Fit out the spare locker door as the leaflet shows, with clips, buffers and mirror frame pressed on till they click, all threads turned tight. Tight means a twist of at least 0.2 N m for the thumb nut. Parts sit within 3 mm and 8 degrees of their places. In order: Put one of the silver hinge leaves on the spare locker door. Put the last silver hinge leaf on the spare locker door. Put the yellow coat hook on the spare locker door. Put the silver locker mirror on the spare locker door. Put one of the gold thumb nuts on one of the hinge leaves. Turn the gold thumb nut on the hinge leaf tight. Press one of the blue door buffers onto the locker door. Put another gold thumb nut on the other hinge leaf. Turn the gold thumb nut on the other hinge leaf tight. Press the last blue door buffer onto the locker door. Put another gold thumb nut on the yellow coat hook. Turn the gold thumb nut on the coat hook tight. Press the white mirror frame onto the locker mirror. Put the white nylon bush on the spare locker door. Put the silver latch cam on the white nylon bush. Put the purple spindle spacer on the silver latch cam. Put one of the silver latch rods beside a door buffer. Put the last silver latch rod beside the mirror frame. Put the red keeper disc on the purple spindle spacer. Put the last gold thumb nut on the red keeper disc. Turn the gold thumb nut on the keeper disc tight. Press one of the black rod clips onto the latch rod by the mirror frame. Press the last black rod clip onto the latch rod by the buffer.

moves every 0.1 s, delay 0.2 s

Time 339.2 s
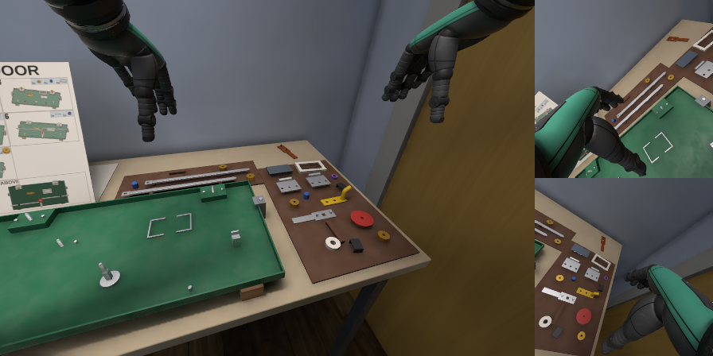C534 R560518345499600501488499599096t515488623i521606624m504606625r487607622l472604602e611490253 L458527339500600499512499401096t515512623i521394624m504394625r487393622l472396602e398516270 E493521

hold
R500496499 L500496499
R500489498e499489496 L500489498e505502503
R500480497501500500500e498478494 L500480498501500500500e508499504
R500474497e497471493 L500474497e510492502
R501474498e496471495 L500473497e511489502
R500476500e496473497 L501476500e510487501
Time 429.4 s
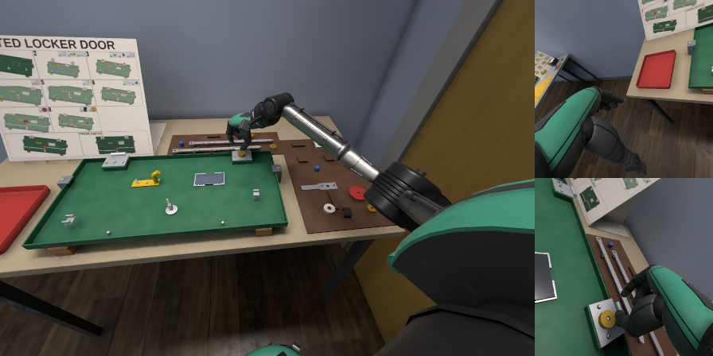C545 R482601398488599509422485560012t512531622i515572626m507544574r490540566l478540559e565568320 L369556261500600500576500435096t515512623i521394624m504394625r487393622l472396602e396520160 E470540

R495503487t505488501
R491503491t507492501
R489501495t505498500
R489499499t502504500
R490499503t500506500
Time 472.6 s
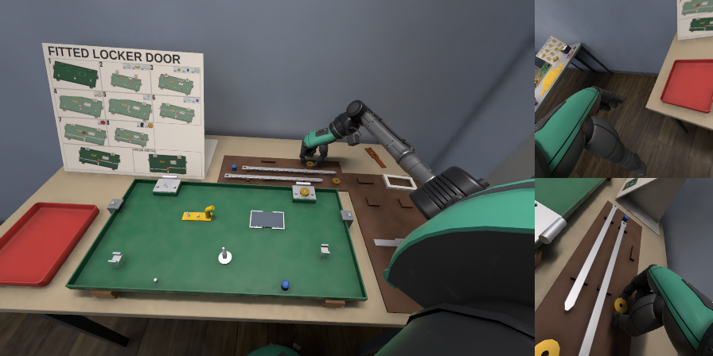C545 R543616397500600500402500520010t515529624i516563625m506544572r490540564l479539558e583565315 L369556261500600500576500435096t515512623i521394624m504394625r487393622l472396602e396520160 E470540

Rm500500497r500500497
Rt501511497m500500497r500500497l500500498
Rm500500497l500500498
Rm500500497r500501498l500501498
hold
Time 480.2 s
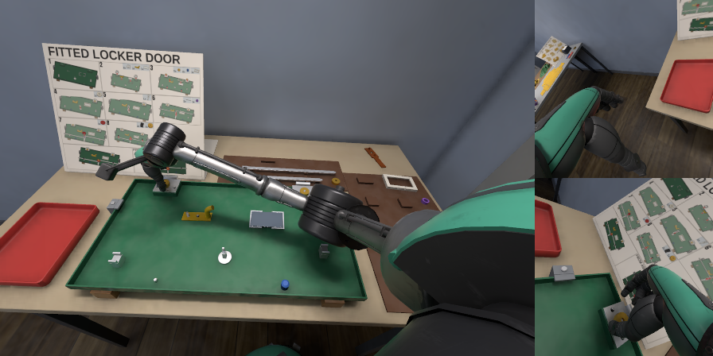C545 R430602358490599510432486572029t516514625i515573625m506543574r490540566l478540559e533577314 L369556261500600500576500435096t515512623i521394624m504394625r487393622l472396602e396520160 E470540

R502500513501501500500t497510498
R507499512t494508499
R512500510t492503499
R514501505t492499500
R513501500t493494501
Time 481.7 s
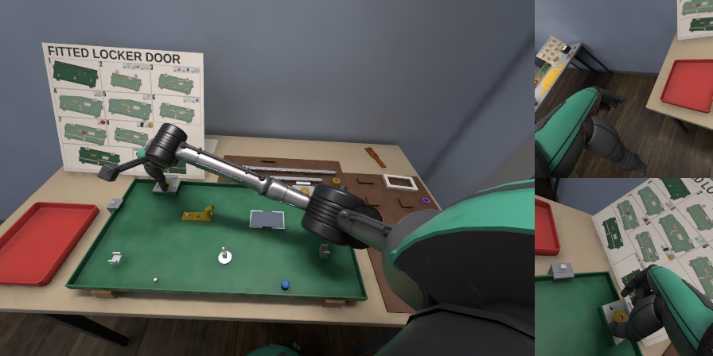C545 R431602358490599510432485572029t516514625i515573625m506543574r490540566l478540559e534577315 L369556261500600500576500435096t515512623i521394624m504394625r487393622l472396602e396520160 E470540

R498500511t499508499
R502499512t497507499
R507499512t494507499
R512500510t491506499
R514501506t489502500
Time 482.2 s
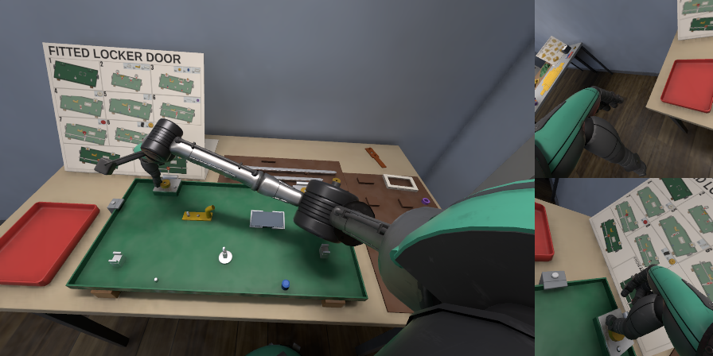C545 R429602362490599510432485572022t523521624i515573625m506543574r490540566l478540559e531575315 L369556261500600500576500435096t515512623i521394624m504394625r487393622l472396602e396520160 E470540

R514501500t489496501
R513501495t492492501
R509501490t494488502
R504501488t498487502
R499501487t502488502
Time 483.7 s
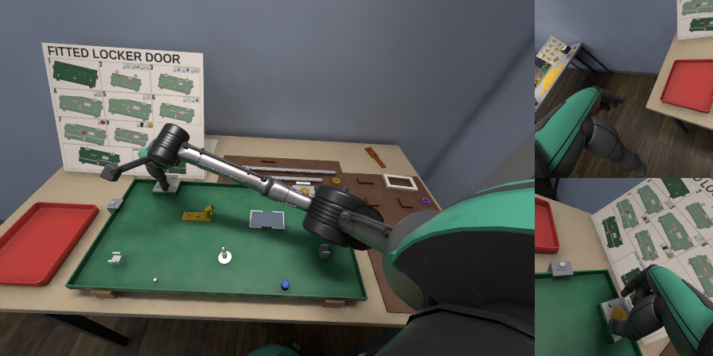C545 R432602357490599510432486572027t517516625i515573625m506543574r490540566l478540559e535577314 L369556261500600500576500435096t515512623i521394624m504394625r487393622l472396602e396520160 E470540

R493500510t499509499
R498499512t498510499
R503499513t496508499
R507500512t494505499
R511500510t492502500
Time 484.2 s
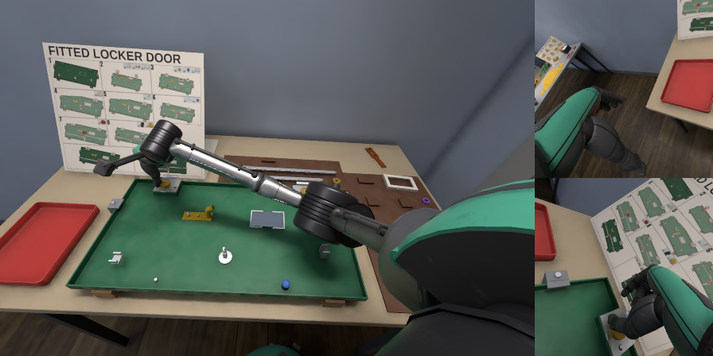C545 R428602361490599510432486572019t521523624i515573625m506543574r490540566l478540559e531576315 L369556261500600500576500435096t515512623i521394624m504394625r487393622l472396602e396520160 E470540

R513500505t492498501
R513501499t494494501
R511501494t495491501
R508500491t497488502
R504500488t500487502
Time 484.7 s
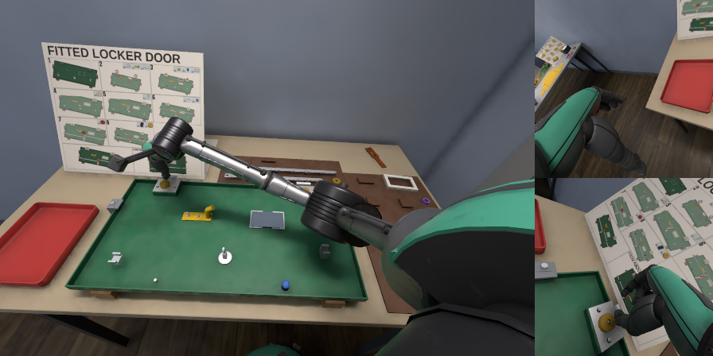C545 R433602363490599511432485572011t512532623i515573625m506543574r490540566l478540559e534576315 L369556261500600500576500435096t515512623i521394624m504394625r487393622l472396602e396520160 E470540

R499501487t503487502
R494502488t505489501
R490501491t508493501
R489500496t509499501
R489500501t506502500
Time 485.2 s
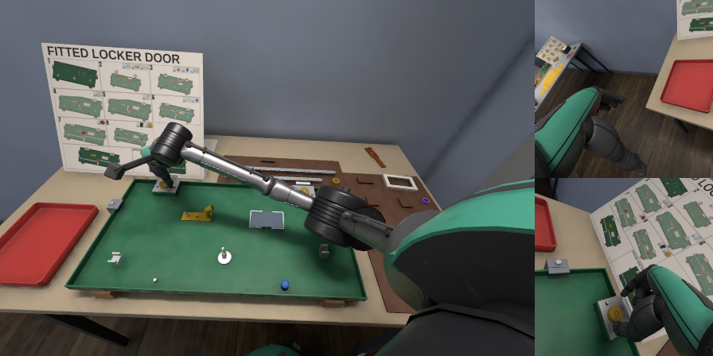C545 R433602358490599511432485572028t510515624i515573625m506543574r490540566l478540559e536578314 L369556261500600500576500435096t515512623i521394624m504394625r487393622l472396602e395520160 E470540

R491500506t503506500e492493503
R494499509t501506500
R498499511t499508499
R502499512t497509499
R506500512t494510499
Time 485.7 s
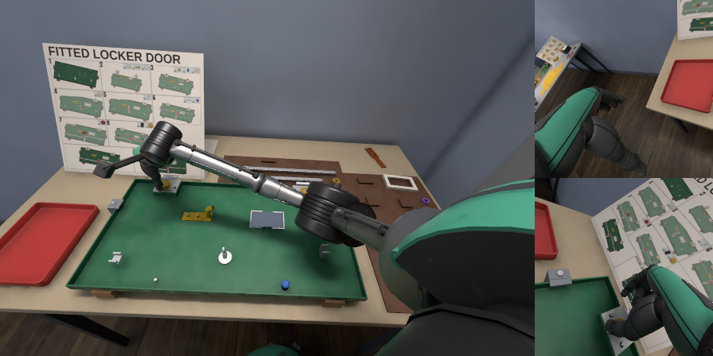C545 R428602360490599510432486572029t521514625i515573625m506543574r490540566l478540559e531576315 L369556261500600500576500435096t515512623i521394624m504394625r487393622l472396602e396520160 E470540

R511500510t491508499
R514500507t489504499
R515500501t487498500
R513501495t491493501
R509502491t493490502
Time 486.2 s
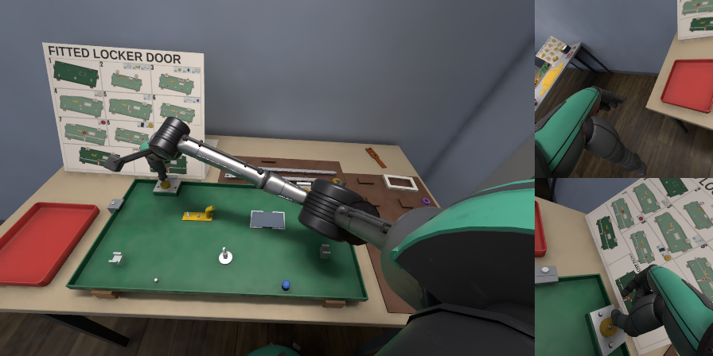C545 R432602363490599511432485572012t518531622i515573625m506543574r490540566l478540559e533575316 L369556261500600500576500435096t515512623i521394624m504394625r487393622l472396602e396520160 E470540

R504502489t496487502
R500503488t500487502
R495503489t503487502
R492503491t506489502
R489503495t509492502
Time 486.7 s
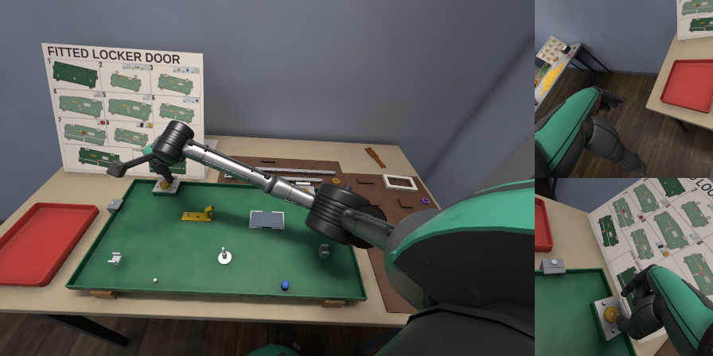C545 R434601359490599511432485572019t506524623i515573625m506543574r490540566l478540559e536577315 L369556261500600500576500435096t515512623i521394624m504394625r487393622l472396602e396520160 E470540

R488504499t511495501
R490505504t512499501
R493506508t511503501
R496506510t510507500
R500507511500500501500t509512500
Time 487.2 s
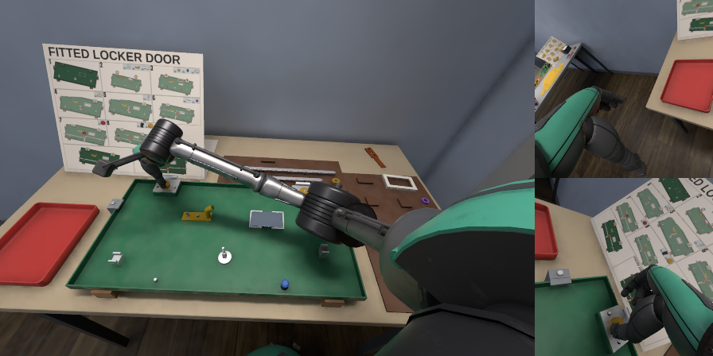C545 R429600359490599510432486572033t512510625i515573625m506543574r490540566l478540559e531576315 L369556261500600500576500435096t515512623i521394624m504394625r487393622l472396602e395520160 E470540

R501507510t507517499
R501507507t504522499
Rt501525498
Rt499529498
Rt499532497
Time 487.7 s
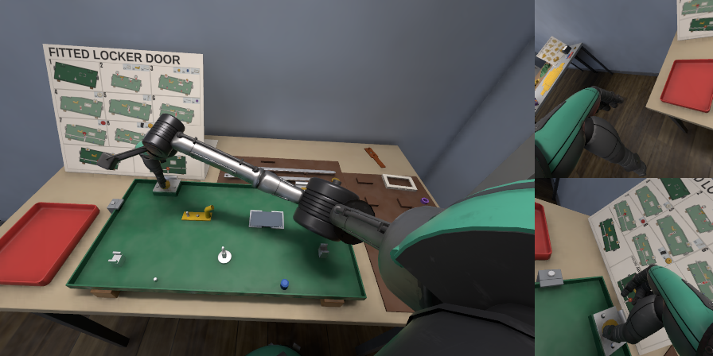C544 R429600362491599509432487572038t520505625i515573625m506543574r490540566l478540559e530574316 L369556261500600501576501435096t515512623i521394624m504394625r487393622l472396602e395520161 E470540

Rt498534496
R501504503501499501500t498536494
R503500500501498500500t498538493
R503495500499495498500t497538492
R504491500497493497500t496537491
R509490496497492496500t495535490
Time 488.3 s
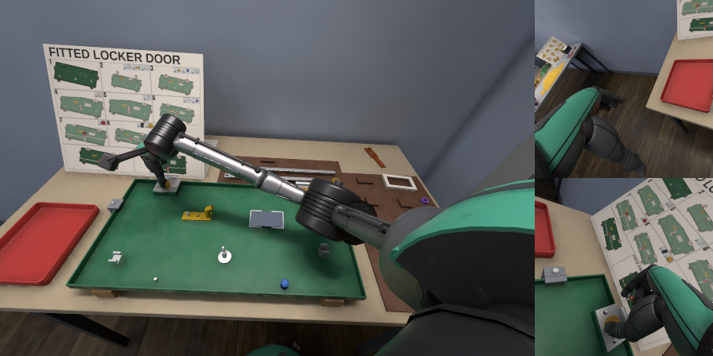C545 R431600361492599508431489571031t520512625i515573625m506543574r490540566l478540559e531575316 L369556261500600501576500435096t515512623i521394624m504394625r487393622l472396602e395520161 E470540

R515499487496491495500t498500500
R512506489497494496500t499479506
R505511495498497498500t500477507
R501513499499498499500t500485503
R500512500
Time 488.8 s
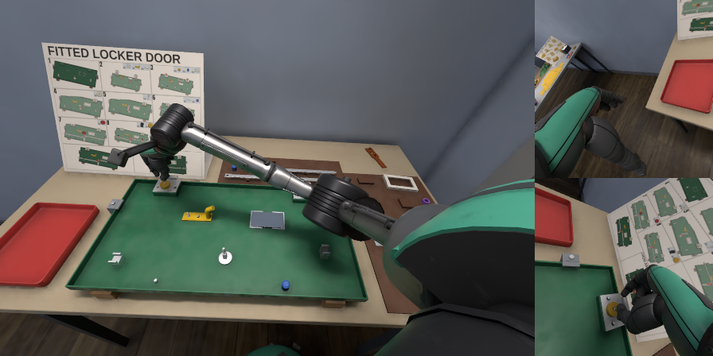C545 R436599356498600501421498562006t515536621i515573625m506543574r490540566l478540559e535574317 L369556261500600500576500435096t515512623i521394624m504394625r487393622l472396602e396520160 E470540

hold
R500502500
hold
hold
Rt500503500i500497500
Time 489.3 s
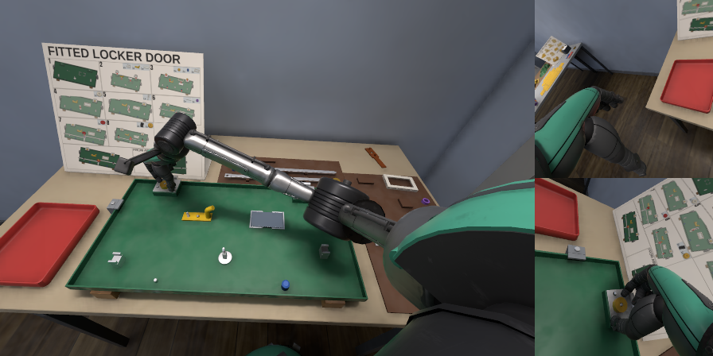C545 R436604356499600500420499560021t515522624i515573625m506543574r490540566l478540559e535575316 L369556261500600500576500435096t515512623i521394624m504394625r487393622l472396602e396520160 E470540

R500500501499500500500t500505500i500495500
Rt500505500i500495500
Rt500504500i500495500
Rt500503500i500495500
Rt500503500i500497500
Rt500504500i500500499
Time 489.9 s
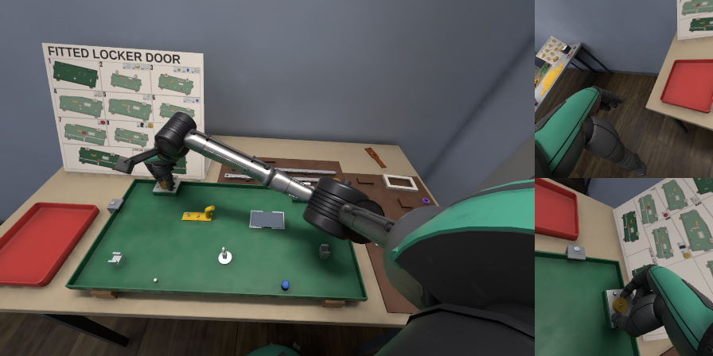C545 R436604356499600500420500560013t515527624i515567626m506543574r490540566l478540559e535575317 L369556261500600500576500435096t515512623i521394624m504394625r487393622l472396602e396520160 E470540

Rt500504500
Rt501511497i502485496m500500499r500500499l500500499
Rt502523491i504472490m500500497r500500497l500500498
Rt504533484i506463483l501500497
Rm500500497r500500497
Ri507466484m500500497r500500497l501501498
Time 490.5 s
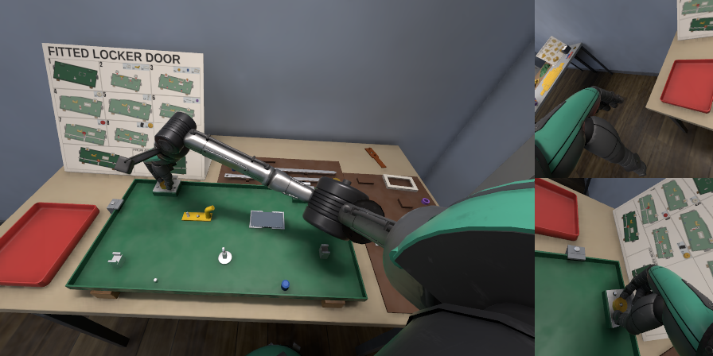C545 R436604356499600500420500560008t515531624i515565625m506543573r490540565l478540558e535575317 L369556261500600500576500435096t515512623i521394624m504394625r487393622l472396602e396520160 E470540

Rm500500497r500500497l500500498
Rm500500497r500500497l500500498
hold
R501499500500502500500m500500497r500501497l500501498
R500499499500512500500
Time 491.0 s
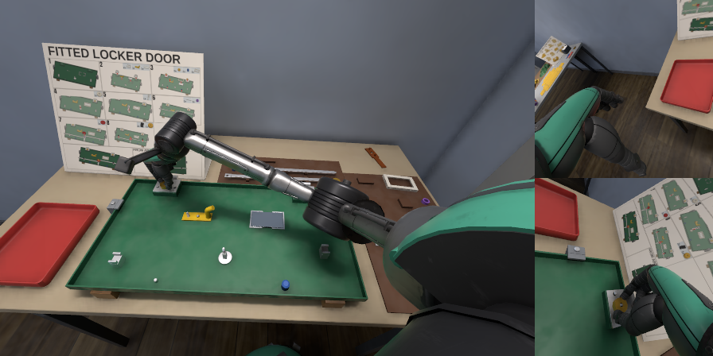C545 R436604356499600500420500560007t515531623i515564625m506544568r490540560l479540554e535575316 L369556261500600500576500435096t515512623i521394624m504394625r487393622l472396602e396520160 E470540

R500499499500523500500m500500497l500501498
R500499499500528500500m500501498r499501499e487501495
R500499499500529499500
R500499499500529499500
R500499499501529500500m500501499r500501499l500501499
